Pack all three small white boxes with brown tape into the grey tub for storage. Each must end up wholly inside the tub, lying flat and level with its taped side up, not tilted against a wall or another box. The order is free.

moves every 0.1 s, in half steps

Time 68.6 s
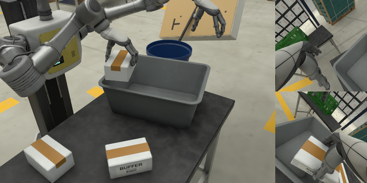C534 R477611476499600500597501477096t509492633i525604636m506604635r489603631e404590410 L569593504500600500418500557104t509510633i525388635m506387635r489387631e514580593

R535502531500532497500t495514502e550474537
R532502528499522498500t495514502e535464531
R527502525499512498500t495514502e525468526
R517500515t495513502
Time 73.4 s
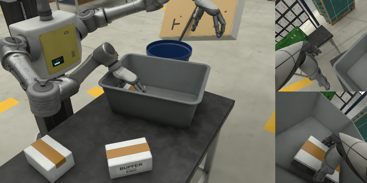C534 R484660482500600500593500463104t508487631i525615633m506615634r489616630e413615416 L569593504500600500418500557104t509510633i525388635m507387635r489387631e514580593

R497464500
R498442501
R498424501t500498499i500502499m500502499r500503498
R497404500t499495497i500505497m500506497r500506496e502432499
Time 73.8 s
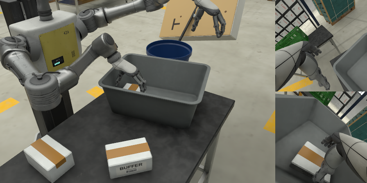C534 R484647482500600500593500463104t508486631i525616633m506616633r489617629e413608416 L569593504500600500418500557104t509510633i525388635m507387635r489387631e514580593

R496390498t499493496i500507495m500508495r500508495
R491386492500498500500i500506496m500506496
R481394479500494500500r500503498
R459420454500484500500
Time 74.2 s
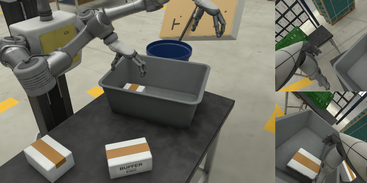C534 R482625479500600500594500466104t508480627i525623628m507623629r489624625e411593415 L569593504500600500418500557104t509510633i525388635m507387635r489387631e514580593

R437448430500474500500
R425472414501468502500
R422486411501464502500
R424496412500460500500
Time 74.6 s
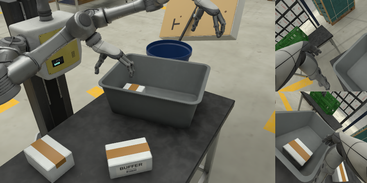C534 R467619462500600500599500490104t508479627i525623628m507623629r489624625e387592402 L569593504500600500418500557104t509510633i525388635m506387635r489387631e514580593

R424504412500460500500e352510464
R422510411501462502500
R421512412501462502500
R424516412500462500500
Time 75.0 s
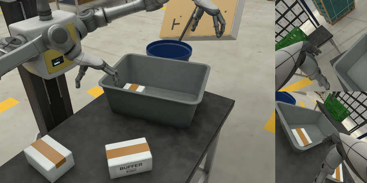C534 R452622443500600500598500518104t508479627i525623628m507623629r489624625e355593396 L569593504500600500418500557104t509510633i525388635m506387635r489387631e514580593

R425520414500462500500
R425524414498462501500
R426526416500462503500
R427530417500460503500
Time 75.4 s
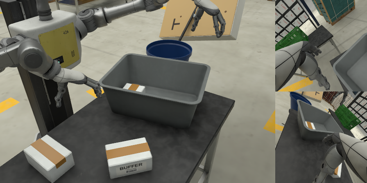C534 R436627425500600500590500545104t508479627i525623628m507623629r489624625e331592400 L569593504500600500418500557104t509510633i525388635m506387635r489387631e514580593

R427536417500460500500
R429540419498462501500
R430544420500462503500
R434550425500462503500
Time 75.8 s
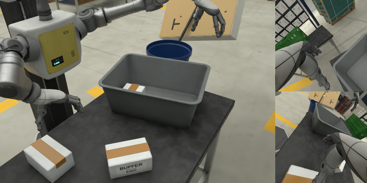C534 R422635408501600501574499568104t508479627i525623628m507623629r489624625e320591403 L569593504500600500418500557104t509510633i525388635m506387635r489387631e514580593

R440556433500466503500e493514501
R451554444498476504500
R462550458498484504500
R475542474
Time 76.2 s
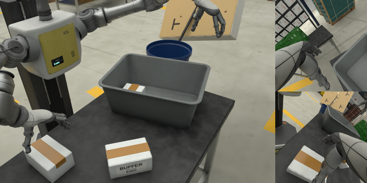C534 R413646397500600501562499579104t508479627i525623628m507623629r489624625e318593404 L569593504500600500418500557104t509510633i525388635m506387635r489387631e514580593

R483532485498496501500
R492516493
R497504500
hold
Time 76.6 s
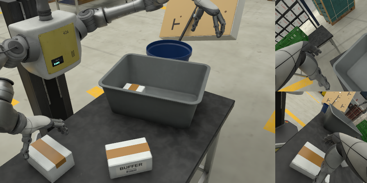C534 R411650396500600500561500579104t508479627i525623628m507623629r489624625e318594404 L569593504500600500418500557104t509510633i525388635m507387635r489387631e514580593

hold
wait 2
R501498504
hold
hold
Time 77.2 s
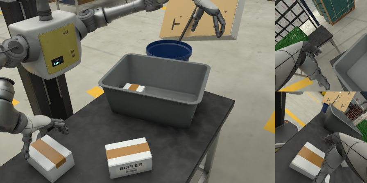C534 R411650396500600500561500579104t508479627i525623628m507623629r489624625e318594404 L569593504500600500418500557104t509510633i525388635m506387635r489387631e514580593

hold
R500506503
R500518503
R500530503
R498534501
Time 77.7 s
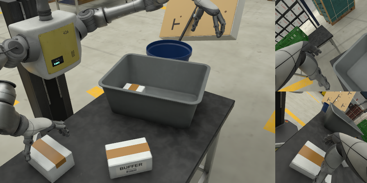C534 R412653396500600500561500579104t508479627i525623628m507623629r489624625e318596403 L569593504500600500418500557104t509510633i525388635m506387635r489387631e514580593

R498534501
R500528503
R498524504
R497516502
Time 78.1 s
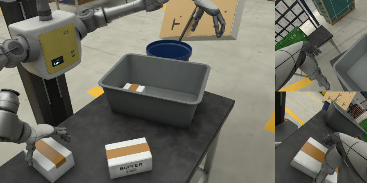C534 R412660396500600500561500579104t508479627i525623628m507623629r489624625e318598403 L569593504500600500418500557104t509510633i525388635m506387635r489387631e514580593

R498506501
R500500503
hold
hold
Rt500502501i500499501m500498501r500498501
